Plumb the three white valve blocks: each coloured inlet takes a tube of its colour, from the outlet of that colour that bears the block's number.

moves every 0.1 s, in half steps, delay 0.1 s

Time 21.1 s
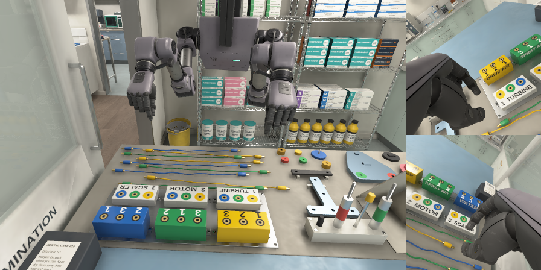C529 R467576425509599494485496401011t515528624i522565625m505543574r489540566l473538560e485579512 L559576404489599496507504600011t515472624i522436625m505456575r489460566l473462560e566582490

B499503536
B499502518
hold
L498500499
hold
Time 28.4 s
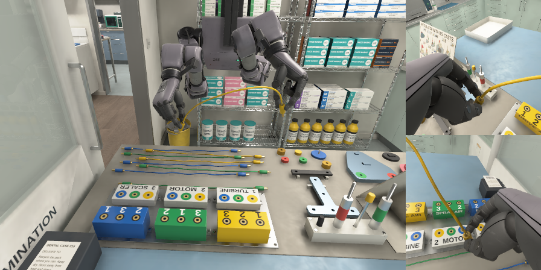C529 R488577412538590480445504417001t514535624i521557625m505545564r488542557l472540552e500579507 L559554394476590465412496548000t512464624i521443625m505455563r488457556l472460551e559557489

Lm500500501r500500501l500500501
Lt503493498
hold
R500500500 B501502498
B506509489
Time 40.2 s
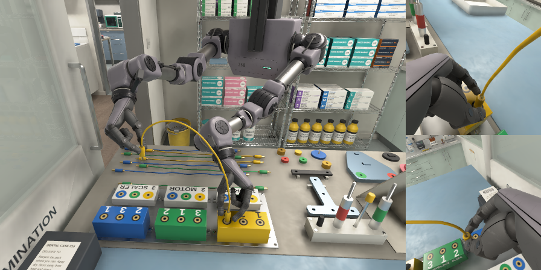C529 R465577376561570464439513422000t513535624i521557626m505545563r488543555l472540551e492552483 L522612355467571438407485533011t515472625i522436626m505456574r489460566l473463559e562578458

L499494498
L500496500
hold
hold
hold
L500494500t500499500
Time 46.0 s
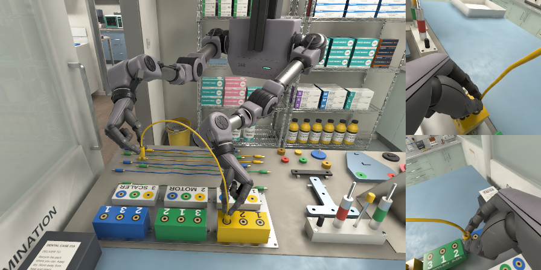C529 R465577376561570464439513422000t513535624i521557626m505545563r488543555l472540551e492552483 L522608355467570437407486533000t515459625i521446626m505455563r488457556l472460551e562578458

Lt504482493
Lt504486494i499517492
Lt503492497i499512495m500500501r500500501l500501500
Lt503495498i499509496m500500503r500501502l500501502
Li499509497r500501503l500501502
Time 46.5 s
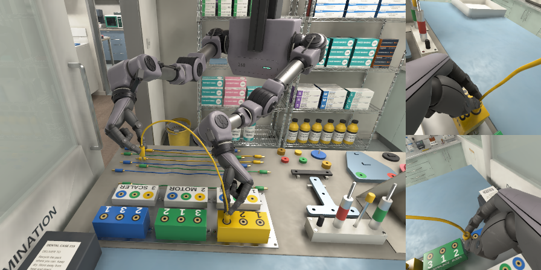C529 R465577377561570464439513422000t513535624i521557626m505545563r488543555l472540551e492552483 L522608355467571438407486533000t513455623i521446626m505455563r488457556l472460551e562577458

R500506500500504500500 Lt503501500i500502499m500501504r500501504l500501503
R499510504500508500500 L497500497t503510501i501493500m500500506r500501506l500501504
R500518506502514499500 L497502497t502516501i501487500m500500506r500502507l500502506
R500520508501518498500 L497500497t502517501i501487500m500500506r500501505l500501504
R501522510499518498500 L498496499t502516501i501491501l500501503
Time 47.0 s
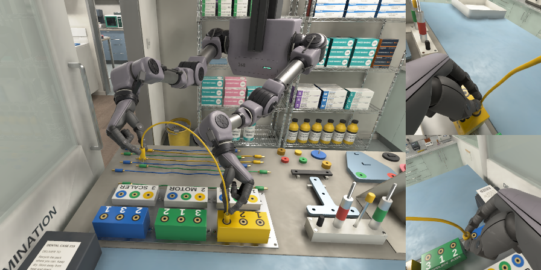C529 R465579377559571461435513425000t513535624i521557626m505545563r488543555l472540551e494558484 L522607355467571437407486533000t514460623i521444625m505456570r489460563l473462557e562577458

R501524512500518500500 L503494503t500506501i500497501r500500501
R499524513502520499500 L505488511t500501500
R499522511502520499500 L511480516502500499500t500498500
R501522510500520500500 L517466524509500495500
R501524510500520500500 L524452533519500486500
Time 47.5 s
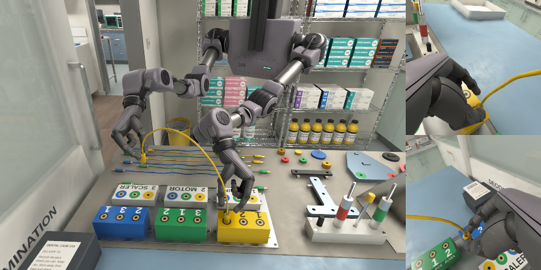C529 R464584380552570452423514438000t513535624i521557626m505545563r488543555l472540551e499570486 L523605356467571438407486533012t515473624i522435626m505456574r489460566l473463559e562579460

R501524510499520498500 L526430541532500479500
R501522510501518498500 L526418541539502475500
R501522510502518499500 L522418534534516474500
R499524511502520499500 L516434527525532479500
R501528510502520499500 L509452518515544488500
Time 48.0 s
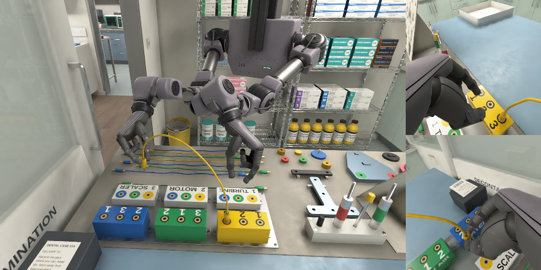C529 R464590382544570444414515452000t513535624i521557626m505545563r488543555l472540551e505578488 L529588366478588458406493535012t515472624i522435626m505456574r489460566l473463560e559573458

R501528510500520500500 L502466508509550494500
R501526510500518500500 L498478499501552498500
R501532512500520500500 L495482497498554501500
R501536510499518498500 L495488495499554502500
R502542508501516498500 L495490495497552503500
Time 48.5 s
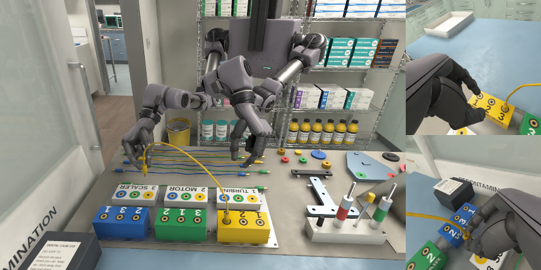C529 R463597385533570437407516468000t513535624i521557626m505545563r488543555l472540551e511583491 L529580369469592476429495571012t515472624i522435626m505456574r489460566l473463560e560577460

R499542504502512499500 L492490494497552503500
R499544502 L492490494497552503500
R501540502 L494490493497548503500
R500534500 L495492495499540504500
R500524500 L495494497499530502500
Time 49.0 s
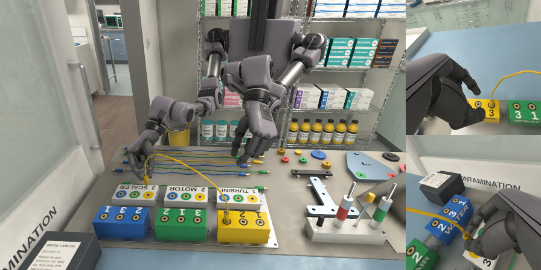C529 R463608386529571435404517476000t513535624i521557626m505545563r488543555l472540551e514587493 L527577368459591490467496594012t515472624i522435626m505456574r489460566l473463560e565581457

R498516501 L497496497499520502500
L498498499
hold
hold
hold
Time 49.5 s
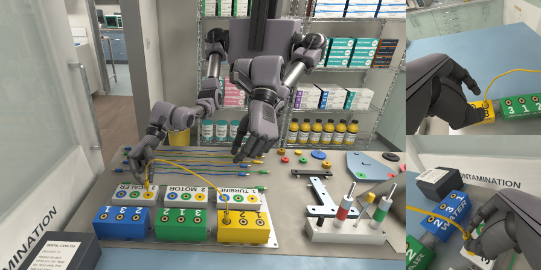C529 R463611386529571435404517476000t513535624i521557626m505545563r488543555l472540551e513588493 L526576368457590496483496598012t515472624i522435626m505456574r489460566l473463560e568581455

R499504498
R501510498
R500514500
R500516500
R500516500
R500514500
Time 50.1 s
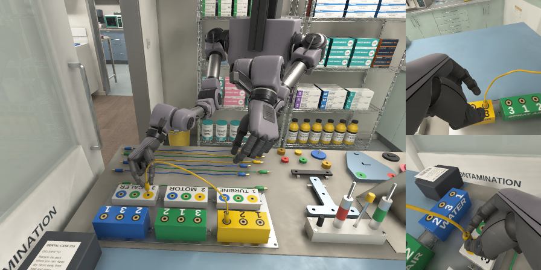C529 R463614386529571435404517476000t513535624i521557626m505545563r488543555l472540551e513588494 L527576368457590496482496598012t515472624i522435626m505456574r489460566l473463560e568581455

R500508500
R500506500
R500504500
hold
hold
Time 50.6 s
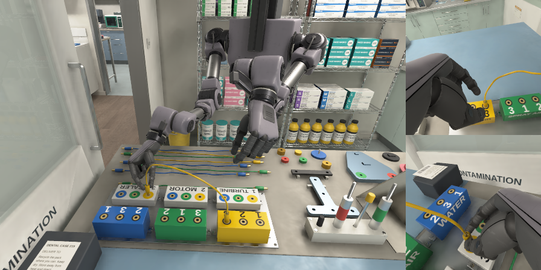C529 R463616386529571435404517476000t513535624i521557626m505545563r488543555l472540551e513588494 L526576368457590496482496598012t515472624i522435626m505456574r489460566l473463560e568581455

Rt501510497i499491497
Rt502513495i499487495r500500501
R500506500t503518493i499482492
R501510502t503521492i498480490
R501514502t504523491i498478489
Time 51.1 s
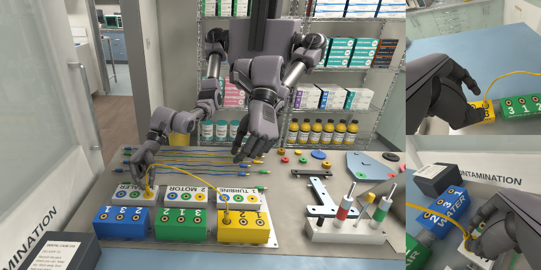C529 R463616386529571435404517476000t512536624i521557626m505545563r488543556l472540551e513588494 L526576368457590496482496598012t515472624i522435626m505456574r489460566l473463560e568581455

R501516504t505524490i498477488
R501520504i498478489
R501522504
R503526503
R503522503
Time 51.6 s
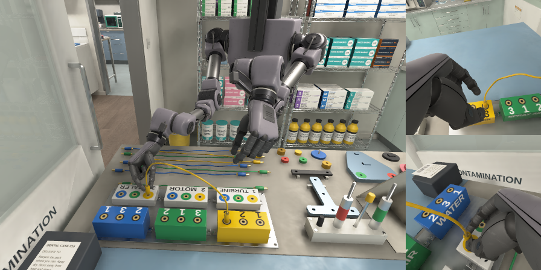C529 R463618386529570435404516476000t511536623i521556625m505545563r488543556l472540551e513589495 L526576368457590496482496598012t515472624i522435626m505456574r489460566l473463560e568581455

R504526505
R504530505
hold
hold
hold
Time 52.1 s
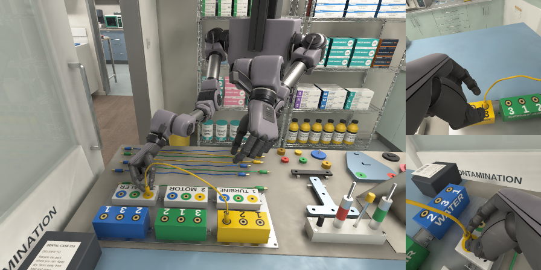C529 R463618386528570434404516476000t512536624i521555625m505545563r488543556l472540551e513590495 L526576367457590496482496598012t515472624i522435626m505456574r489460566l473463560e568581455

R507526504
hold
R507526502
hold
hold
R507526504
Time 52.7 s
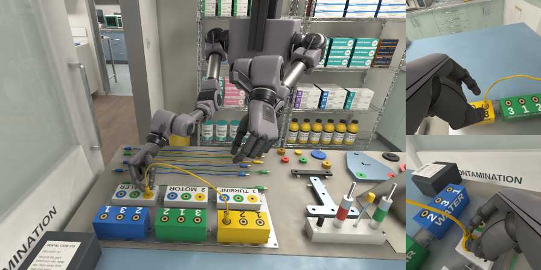C529 R463618386528570434404516476000t512536624i521555625m505545563r488543556l472540551e513590495 L526576367457590496482496598012t515472624i522435626m505456574r489460566l473463560e568581455

hold
Rt504521492i498481491
R505518503t502509498i499492497
R502510501t500499500i500501500
R502502499
R502494499501500502500t500499500
R501482498i500500499
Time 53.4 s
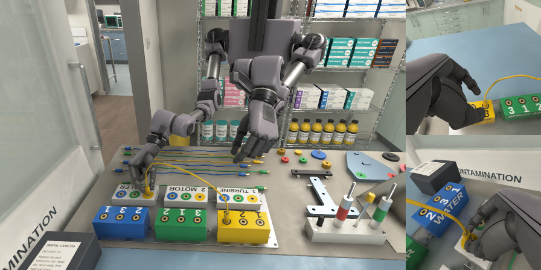C529 R463619386529571435404517476003t512534624i521558625m505545563r488543556l472540551e513589495 L527576368457590496482496598012t515472624i522435626m505456574r489460566l473463560e568581455

R499480498t500498500i500501500
R499478498t501495500i500505500m500499502r500499502l500499502
R500480500499500502500t502495500i500506501m500499506r500498505l500499504
R500486500t502497500m500498507r500497507l501498505
Rt502499500i500502500m500499507r500498507l500498505
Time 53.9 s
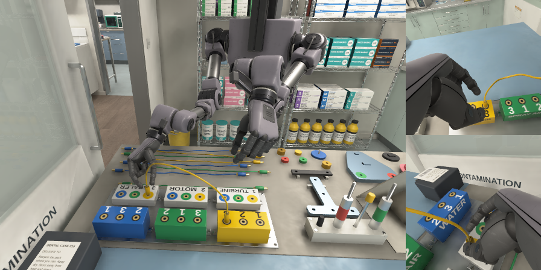C529 R463614386527570434404515476009t513529624i522563626m505543567r488542559l473539554e514589494 L526576368457590496482496598012t515472624i522435626m505456574r489460566l473463560e568581455

Rm500500505l500499504
Rm500501504r500500503l500500503
Rt501501500i500499500l500500502
Rt500504500i499496500
R500502500
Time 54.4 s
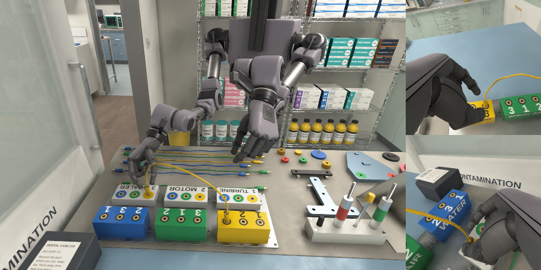C529 R463613386527570434404515476010t515529624i522563625m505543574r489540566l473538559e514589494 L527576368457590496482496598012t515472624i522435626m505456574r489460566l473463560e568581455

Rt500504500i500496500
Rt500503500i499496500
Rt500503500i499496500
Rt500503500i500495500
Rt500503500i500495500
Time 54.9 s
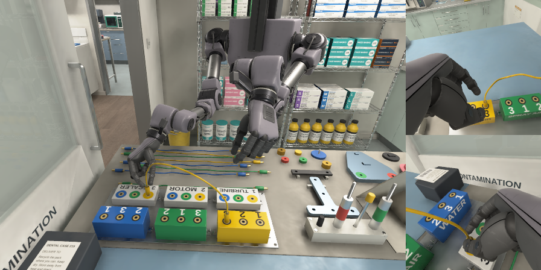C529 R463614386527570434404514476001t515535624i521557626m505544574r489540566l473537559e514589494 L526576368457590496482496598012t515472624i522435626m505456574r489460566l473463560e568581455

Rt500503500i500495500
Rt500504500i500495500
Rt500504499i499495498
Rt502516494i499483492m500500498r500500498l500500498
Rt503525489i498474486m500500497r500500497
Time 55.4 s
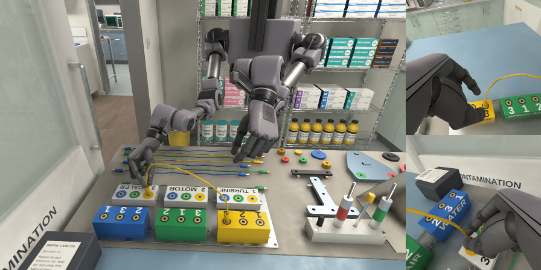C529 R463614386527570434404514476000t515537624i521552626m505544574r489540566l473537559e514589494 L526576368457590496482496598012t515472624i522435626m505456574r489460566l473463560e568581455

R502502499t503526489i498473486m500500497l500500497
Rt503524490i498476488m500500497r500500497
R501506502t503518493i499483492m500500497r500500497l500500498
R501508502t502512496i499489495m500500497l500500498
R501514502t501507498i499494498r500501498l500501499
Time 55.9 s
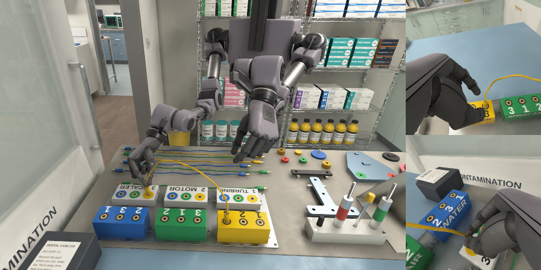C529 R463613386527570434404514476000t515538624i521549625m505544569r489540561l473537556e514589494 L526576368457590496482496598012t515472624i522435626m505456574r489460566l473463560e568581455

R503518503r500501500
R504524505m500500501r500500501l500501501
R506528507t502510497i500492497m500500502
R506534507t502512497i499491496
R506538509t502513497i499490496 L503502503
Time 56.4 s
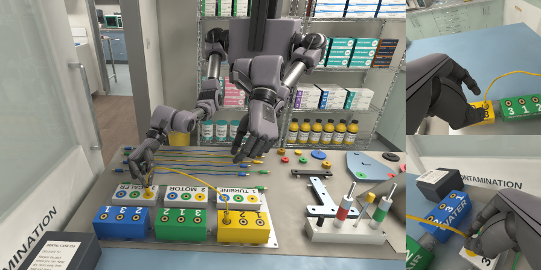C529 R463614385527569433404514476000t514536624i521549625m505544569r489541561l473539556e514589495 L526576367457590496482496598012t515472624i522435626m505456574r489460566l473463560e568581455

R507542511t502515496i499489495
R509542510t502517495i499487495m500500499
R506542509t501518494i499485493
R507548511t501519494i499484493l500500499
Rt500521493i498483492m500500499r500500499
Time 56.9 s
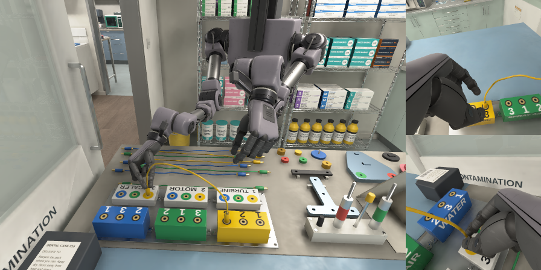C529 R463616385527569433404513475000t517535625i521550626m505544569r489541561l473539556e514590495 L526576367457590496482496598012t515472624i522435626m505456574r489460566l473463560e568581455

Rt500521492i498481491
Rt500523492i498480491m500500499r500501499
Rt500524491i498479490m500500499l500500499
Ri498478489r500501499
R509536510t500526490i498477489m500500498
R508526508t501527489i498476487r500500498l500501499
R506516507t501528489i498475487m500501498l500501498
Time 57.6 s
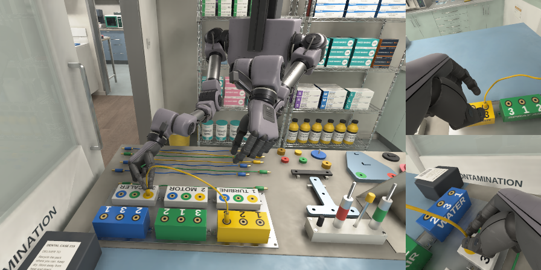C529 R463616386527569432404513475000t517535625i521551626m505544567r488542559l473539554e514591496 L526576367457590496482496598012t515472624i522435626m505456574r489460566l473463560e568581455

R505508505t501526490i498476488m500501498r500501498
R502498501t501524491i498477489m500501498r500501498l500501498
R500490500t501522491i498477489m500500498
R499486498t502521492i498478490
Rm500500499r500500499
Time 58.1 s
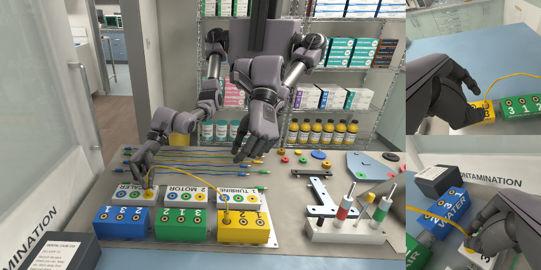C529 R463616386527570434404515476000t514538625i521552626m505545564r488543557l472540551e514589494 L527576368457590496482496598012t515472624i522435626m505456574r489460566l473463560e568581455

Rt504520493i498480491
R497494503
hold
Rt505519493
R496496501t504510496i499491496m500499503r500499503l500499502 L502502499501498498500
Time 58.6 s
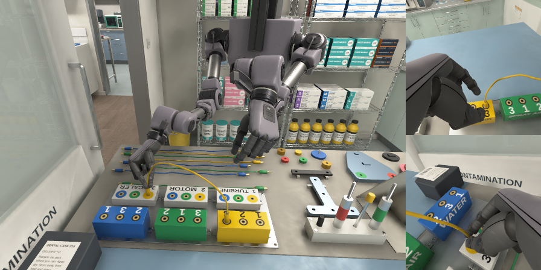C529 R464615385528571435404515476000t512539624i521550626m505545563r488543556l472540551e514588494 L527576368457590496482496598012t515472624i522435626m505456574r489460566l473463560e568581455

R496498501t503497499i500506499m500498507r500498508l500499504 L508500500500496494500
Rt503490500i501514500m500500508r500499507l501497506 L513500501500494492500
R497496503t503489500i501515499m500500506r500499506l501498506 L515500500501492489500
R497494505i501512500m500500505r500499504l500499504 L515500500501492489500
R497492505t500497500i500504500l500500503 L516498498501492487500
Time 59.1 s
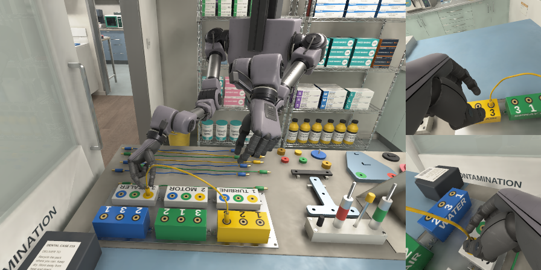C529 R463615385527570434404514476003t514533624i521558625m505544570r489541563l473538556e514589494 L529576368461592495479497598012t515472624i522435626m505456574r489460566l473463560e567580455

R494486510i500500501m500500502l500500501 L516500500501492487500
R492478517502500501500 L516498500499492490500
R487464528512500507500 L516500500499492490500
R481446536524500512500i500499500 L516500500501492487500
R478428541536500517500 L514500498501492487500
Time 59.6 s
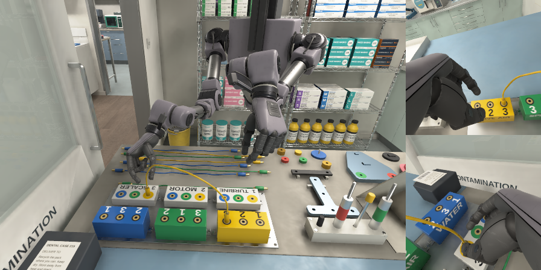C529 R461610390526573437404513476012t515528624i522565626m505543574r489540566l473537559e514589495 L534576367472596492471499596012t515472624i522435626m505456574r489460566l473463560e566579454

R478414539541498522500 L514498498501492489500
R481410528542492524500 L516500498501492489500
R488416509540482524500 L518500499499492490500
R495426489535472524500 L516500500499492488500
R503434472529464523500 L516500500501492487500
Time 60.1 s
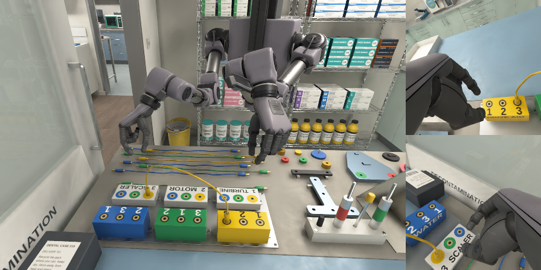C529 R456591398512593465404503474011t515528624i522564626m505543574r489540566l473537559e511578487 L538576367482598491464502593012t515472624i522435626m505456574r489460566l473463560e566578454

R506442461524460520500 L516498498501492489500
R506450461519462518500 L514498498500492492500
R505466472514472513500 L510500499500494492500
R504478482508482508500 L506502500
R502490491503492503500
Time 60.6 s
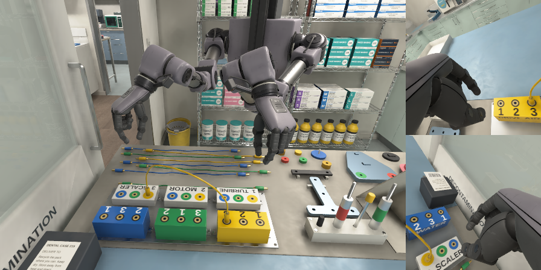C529 R456577391503599487416495446011t515528624i522564626m505543574r489540566l473537559e507559480 L542576367491599491458505591012t515472624i522435626m505456574r489460566l473463560e565577454

hold
hold
hold
B498496501
B493487502
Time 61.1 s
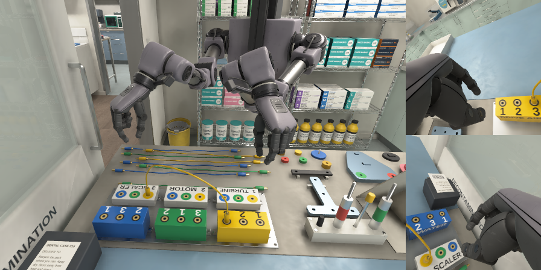C529 R456576390502599489418495443011t515528624i522564626m505543574r489540566l473537559e507557480 L543576367492599491458505591012t515472624i522435626m505456574r489460566l473463560e565576453

B487475504
B481463506
B477453507
B473447508
B471442509
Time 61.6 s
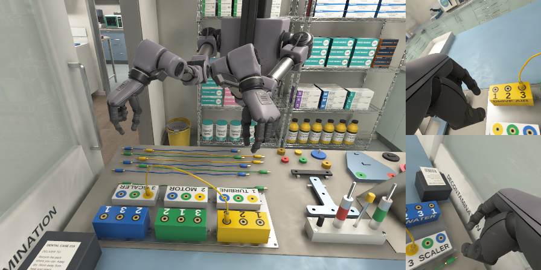C529 R450576401502599489419495441011t515528624i522564626m505543574r489540566l473537559e500557492 L537576379492599491457505590012t515472624i522435626m505456574r489460566l473463560e558576466

B470439510
B470439510
B471443509
B475450507
B479458506
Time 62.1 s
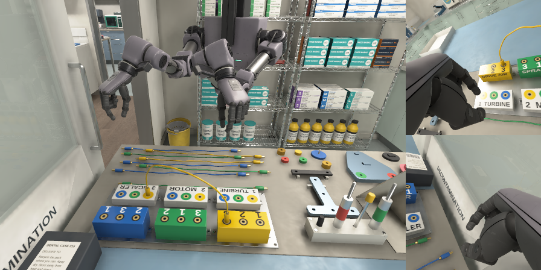C529 R435576428502599489421495439011t515528624i522564626m505543574r489540566l473537559e482557517 L522576408493599490454505588012t515472624i522435626m505456574r489460566l473463560e542577493

B484468505
B489479504
hold
hold
hold
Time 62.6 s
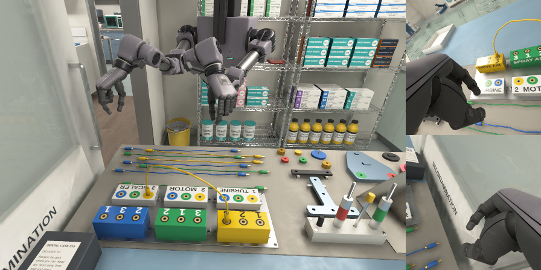C529 R429576437503599489422495437011t515528624i522564626m505543574r489540566l473537559e474557529 L517576419493599490452505588012t515472624i522435626m505456574r489460566l473463560e533577507

R495500504 L494500500 B499499502
R484500511500502500500 L482502503500502500500 B498498506
R476500517500504500500 L474500503500504500500 B498498510
R476500517500506500500 L472500504500506500500 B499499512
R478500512 L478498502 B500500510
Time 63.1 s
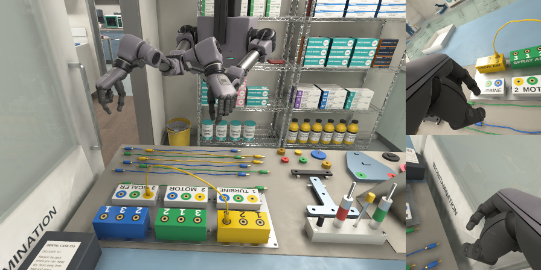C529 R429576437503599489422495437011t515528624i522564626m505543574r489540566l473537559e474558529 L517576419493599490452505588012t515472624i522435626m505456574r489460566l473463560e533576507

R488502508 L486500502 B500500506
hold
R500500500
hold
hold
